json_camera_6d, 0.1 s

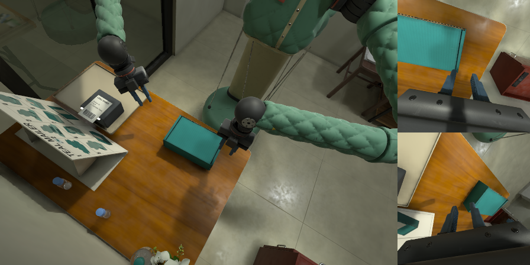R -211 -125 778, 30 65 70, 92 -39 -3, 28. L 102 60 729, -21 56 80, 87 48 -11, 34. Base. Camera 1565, 12 -45 -89
{"right": {"position": [-0.211, -0.125, 0.778], "rotation": [-0.258, -0.651, 0.713, 0.919, -0.393, -0.026], "gripper": 0.028}, "left": {"position": [0.102, 0.060, 0.729], "rotation": [0.451, -0.673, 0.587, 0.868, 0.484, -0.112], "gripper": 0.034}, "base": [0.000, 0.000, 0.000]}

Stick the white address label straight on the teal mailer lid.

{"right": {"position": [-0.262, -0.137, 0.772], "rotation": [-0.091, -0.664, 0.742, 0.916, -0.349, -0.200], "gripper": 0.028}, "left": {"position": [0.098, 0.068, 0.717], "rotation": [0.458, -0.761, 0.460, 0.880, 0.461, -0.114], "gripper": 0.034}, "base": [0.000, 0.000, 0.001]}
